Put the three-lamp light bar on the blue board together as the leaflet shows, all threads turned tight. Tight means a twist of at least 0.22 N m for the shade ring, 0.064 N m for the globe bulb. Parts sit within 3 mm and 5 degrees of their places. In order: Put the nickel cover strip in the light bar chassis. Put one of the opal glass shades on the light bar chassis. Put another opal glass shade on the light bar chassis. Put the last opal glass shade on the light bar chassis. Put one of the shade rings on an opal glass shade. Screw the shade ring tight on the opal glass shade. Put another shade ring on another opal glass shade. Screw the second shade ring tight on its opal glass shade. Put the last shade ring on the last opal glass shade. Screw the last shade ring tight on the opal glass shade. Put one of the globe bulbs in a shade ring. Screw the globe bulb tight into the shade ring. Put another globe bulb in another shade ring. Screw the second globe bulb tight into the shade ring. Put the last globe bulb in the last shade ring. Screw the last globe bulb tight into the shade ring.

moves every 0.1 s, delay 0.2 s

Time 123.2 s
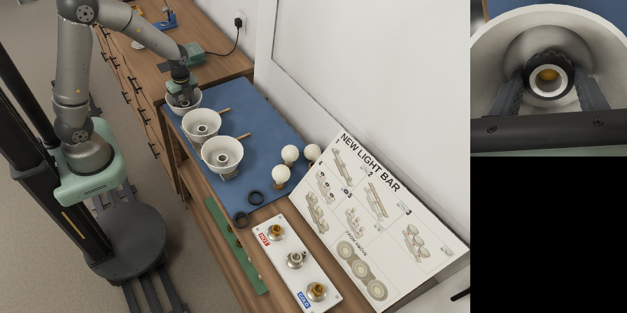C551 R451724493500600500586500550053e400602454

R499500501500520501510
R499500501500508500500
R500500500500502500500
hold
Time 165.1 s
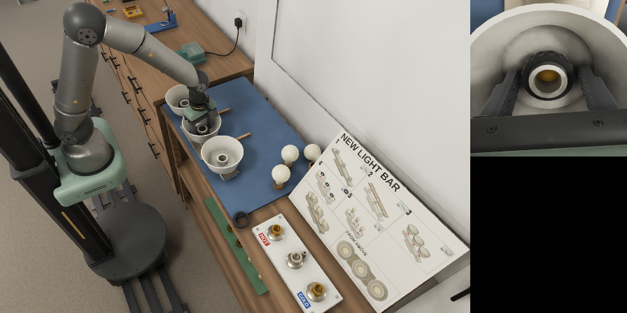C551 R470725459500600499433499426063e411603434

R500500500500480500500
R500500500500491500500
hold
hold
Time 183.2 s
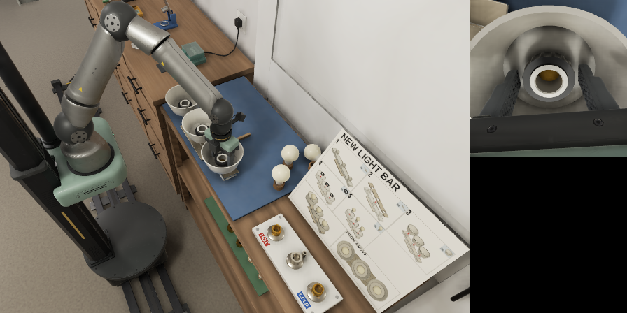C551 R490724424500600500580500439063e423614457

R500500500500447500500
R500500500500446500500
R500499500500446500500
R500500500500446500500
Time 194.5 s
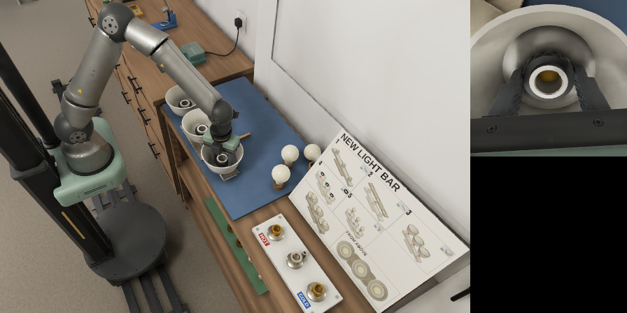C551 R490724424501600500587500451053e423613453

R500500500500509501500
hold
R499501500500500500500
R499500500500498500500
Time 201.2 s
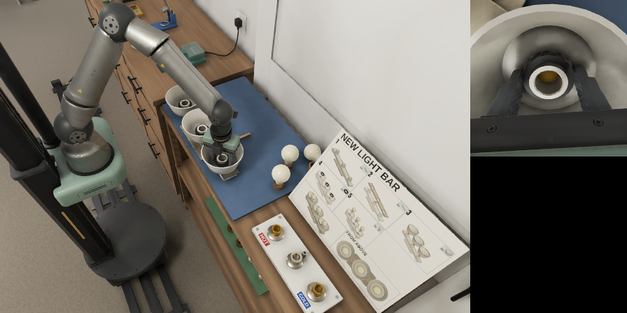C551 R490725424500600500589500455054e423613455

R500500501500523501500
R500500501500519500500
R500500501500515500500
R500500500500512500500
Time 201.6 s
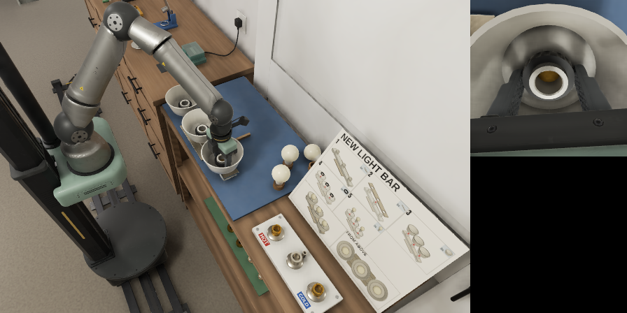C551 R490725424500600500557500418054e424616460

R500500500500512500500
R500500501500512500500
hold
R500500501500503500500
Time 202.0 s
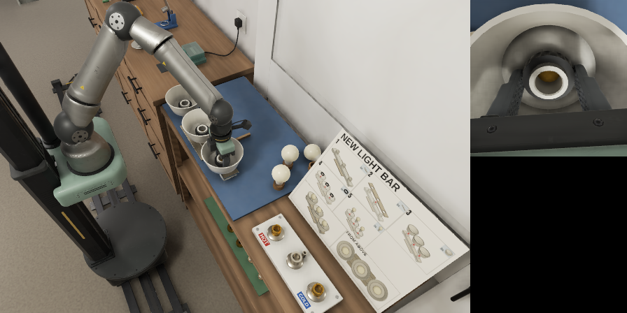C551 R490725424500600500539500408054e425617462

hold
hold
R500500500500501500512
hold
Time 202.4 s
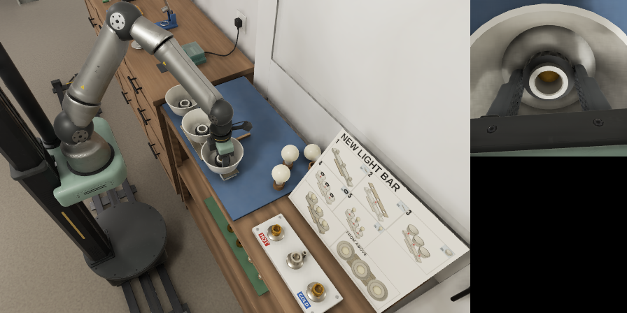C551 R490725424500600500534500406054e425617463

hold
hold
R500497500500497500500
R500491500500492500500
R500481500500482500500
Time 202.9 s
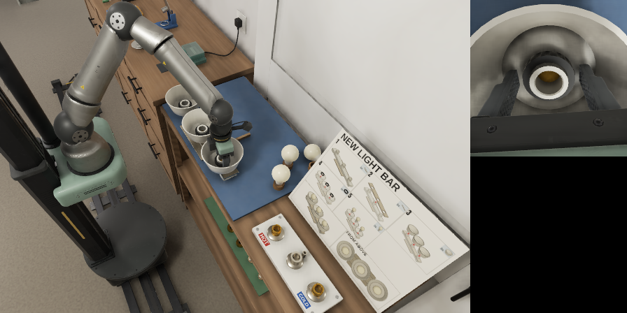C551 R490725424500600500533500406066e425617463

R501470501500471500500
R503468500499462499500
R507474500498457498500
R512483501497455497500
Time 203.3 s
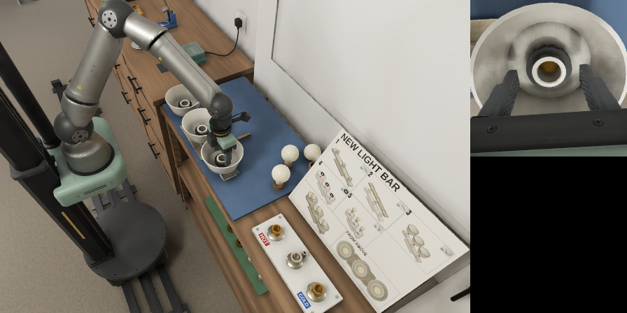C551 R490717424500600500558499418066e420612459

R515489501496455497500
R515494501494455497500
R516495501493455496500
R516496501493455496500
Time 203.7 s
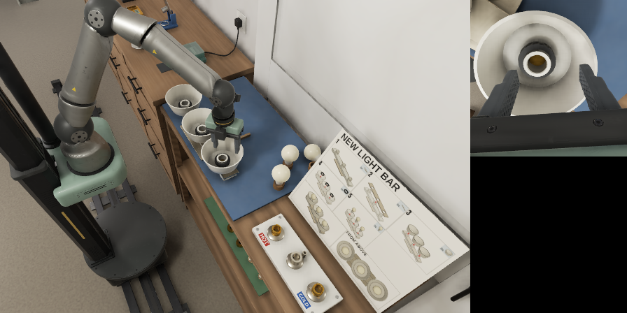C551 R495708424506600497596494473066e416608453

R516497501492455497500
R517497502490455498503
R517497502489456499500
R517498501489456499500
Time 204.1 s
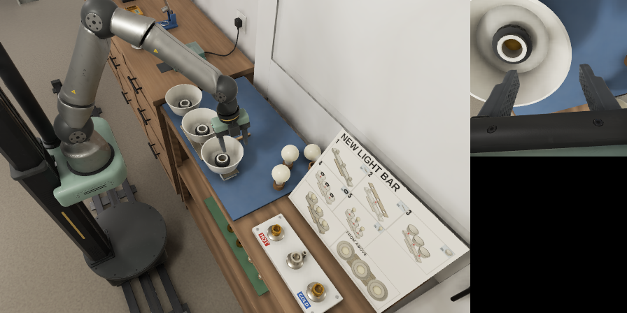C551 R502706425515599492590490542066e415607448

R517498501488456499500
R517497501486456499500
R516498502485456500500
R516498501485457501503
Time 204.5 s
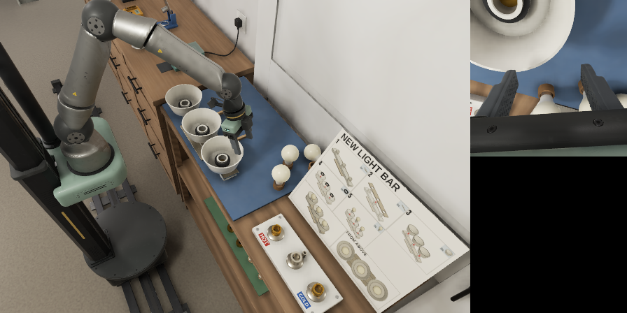C551 R510705425523597488542501591069e417607445

R517498501484458501500
R517498502482458502500
R516497502481458502500
R516498501481459503500
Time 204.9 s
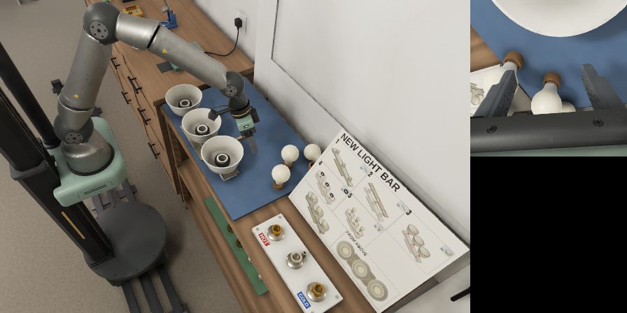C551 R517704426532593484477524594072e418608443

R516498501480459503500
R517498502479459503503
R516497502478460504500
R517497501477461504500
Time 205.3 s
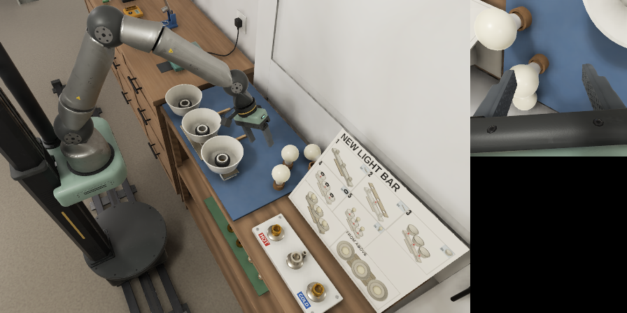C551 R524703426540589479426545551072e421609441

R517497501476462505500
R516497501476462505500
R516497502475462506500
R516496501474464506500
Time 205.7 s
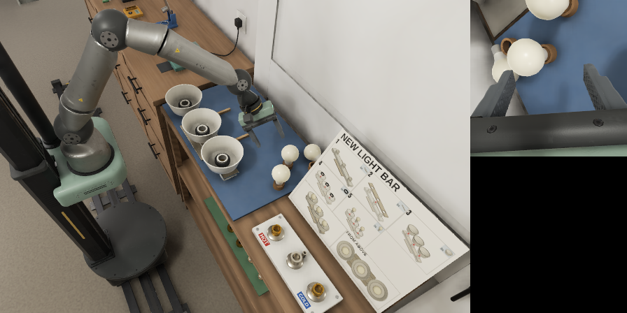C551 R532702427548584475412545483075e424610439

R516497502475467506500
R513498501479472505500
R509498501484480503500
R505498501489487502500
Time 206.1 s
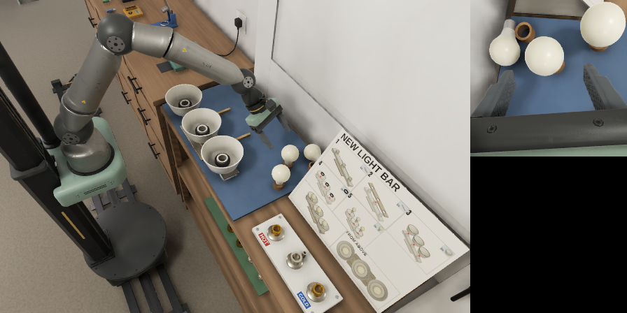C551 R539701428554579472435518426075e427613438

R503499501494493502500
R502500499497497501500
hold
hold
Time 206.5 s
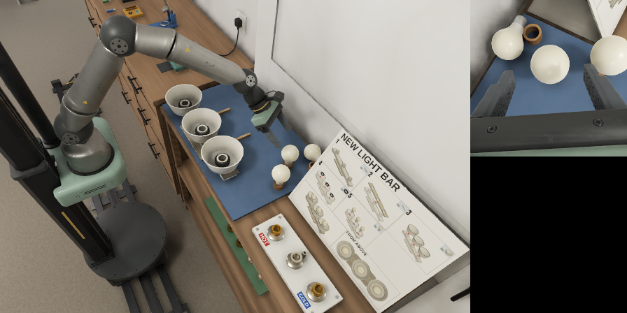C551 R542700428557576470453501412075e428613438

hold
R501505499
R503511498
R506520497
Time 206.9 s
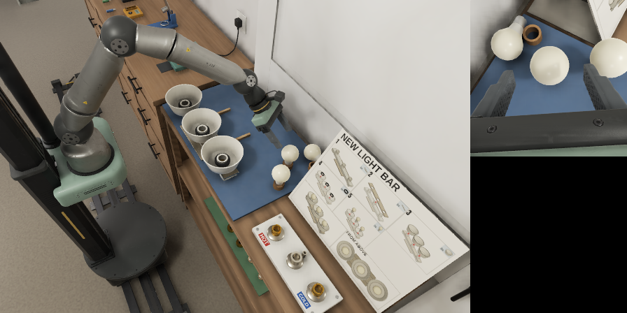C551 R542700428558576470454500411075e428614438

R509526496
R512529494
R513526493
R511520494
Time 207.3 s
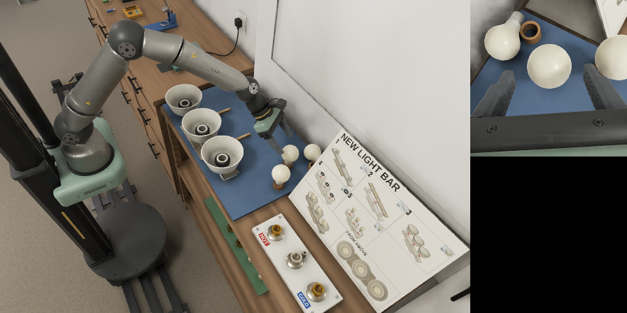C551 R545708427558576470454499411075e433618439

R509513495
R506507497
R503504498
hold
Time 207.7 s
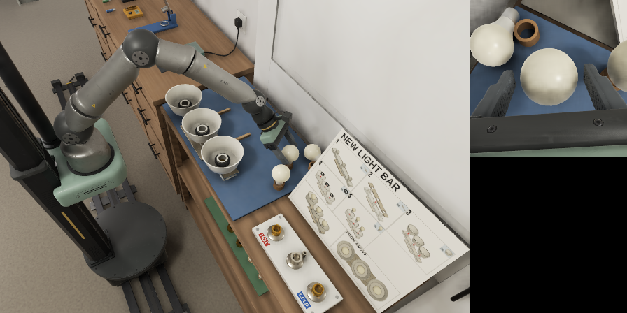C551 R550717424558576470454500411075e440624439

hold
R500500500
hold
R500500500500500500480
hold
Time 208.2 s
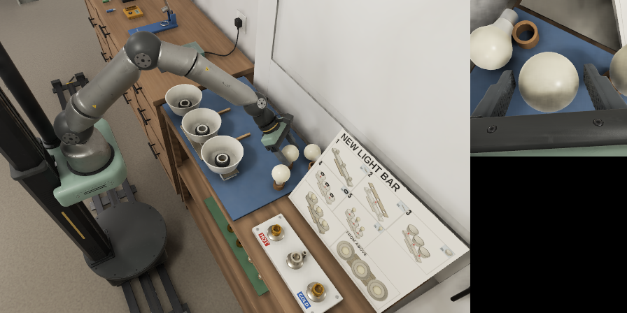C551 R551718424558576470454500411075e441625439

hold
hold
R500499500
R500493500500500500495
R500485500
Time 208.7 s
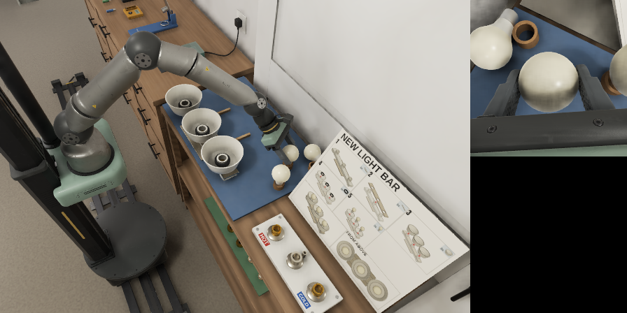C551 R551718424558576470454500411058e441625439

R498472501
R496462503501499500500
R491454506
R485455511500498500500
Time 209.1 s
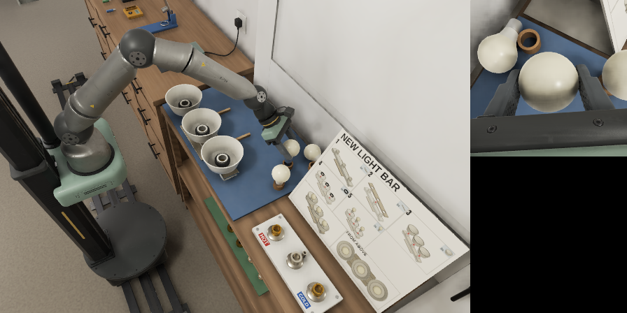C551 R550709424558576470454500411058e438622437

R474467519
R464481526500499500500
R458492530500498500500
R456498531
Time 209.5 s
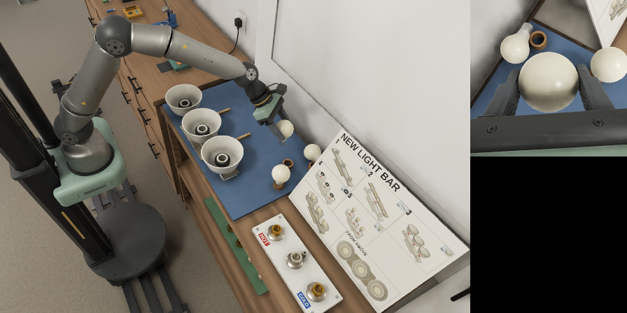C551 R541693430559576472457500410058e426612436

R457500530500499501500
R457501531500499501500
R456501531500499501500
R456501531500499501500
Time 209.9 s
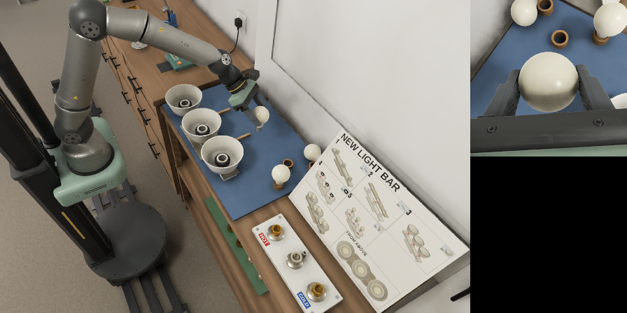C551 R522691444560576473459500409058e411604440

R456500530500499500500
R457500531500499500500
R457501531500498501500
R457501530
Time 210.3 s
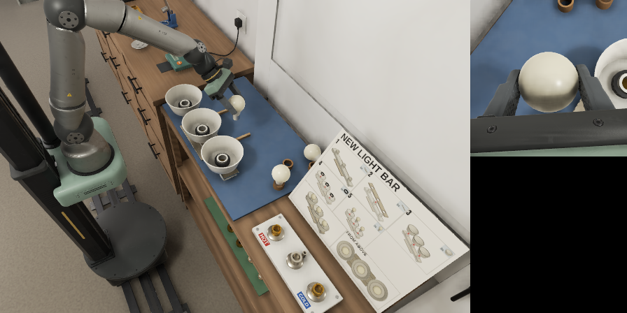C551 R502691458560576475461500408058e398599442

R456500531500499500500
R456500531500499500500
R457500531500499500500
R457500531500498501500
